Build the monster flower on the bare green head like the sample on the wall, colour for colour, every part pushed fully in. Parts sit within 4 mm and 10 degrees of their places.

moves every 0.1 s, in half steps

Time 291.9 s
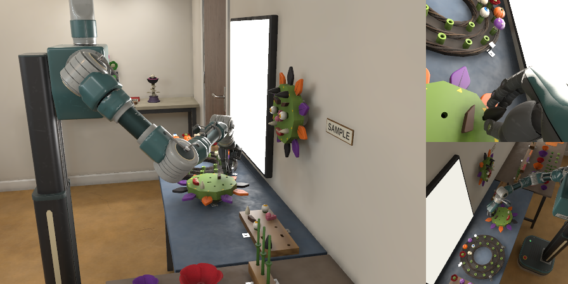C516 R512628605500600499533501594015t515533625i524562626m506563625r490543556l478542551e473586507

R498500500
Rt501513496m500495498
R500504502502500500500i499492497
R500508502t502513496
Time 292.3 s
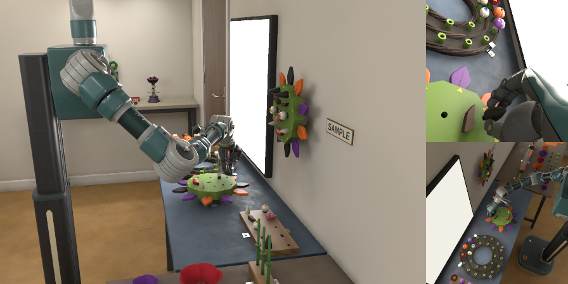C516 R512629605500600499533501595014t515533624i524562625m506563625r490543556l478542551e473586507

R500508500
R498506502i498492498
R498506502
R498506502
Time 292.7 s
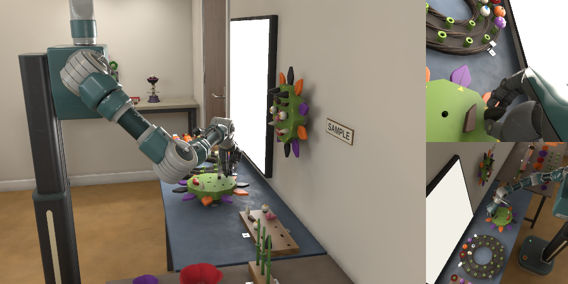C516 R512630605500600500533500595014t515533624i524562625m506562625r490543556l478542551e473587507

R498506500
R496506500
R498508502
R498508502
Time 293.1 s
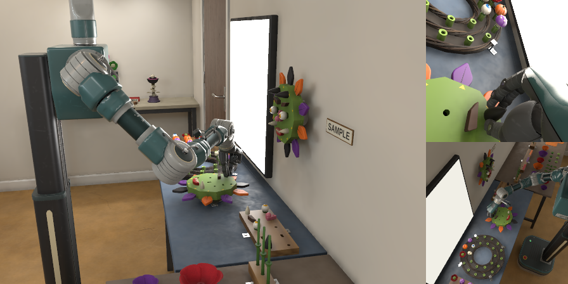C516 R512632604500600500533500595014t515533624i524562626m506562625r490543556l478542551e472587507

R498508502
R498508502
hold
hold
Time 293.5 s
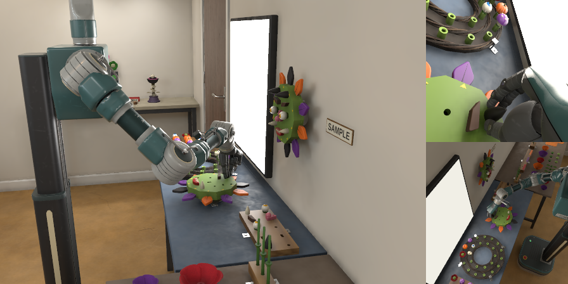C516 R513633605500600500533500595014t515533624i524562626m506562625r490543556l478542551e472588507

Rt501510497i499493498m500496499
Rt500503499i500498499m500499499
R498500500t500499500i500501500m500501500
Rt500499500i500502500
Rt500498500i500502500m500502500
